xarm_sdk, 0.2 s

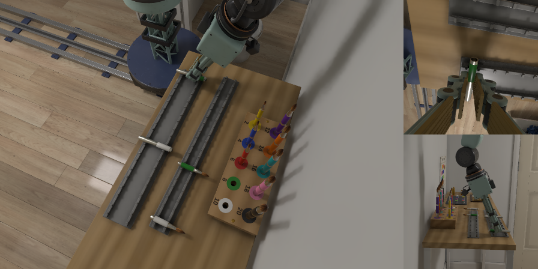R 468 404 841, -1 -42 -91, 100 -1 0, 11. Camera 882 595 1427, -36 -15 -92, -37 93 -1
arm.set_servo_cartesian([468.3, 403.5, 841.1, 180.0, 25.0, 89.2])
arm.set_gripper_position(53)

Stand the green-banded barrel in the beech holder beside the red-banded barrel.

arm.set_servo_cartesian([479.8, 407.4, 858.7, 179.9, 20.3, 89.2])
arm.set_gripper_position(2)
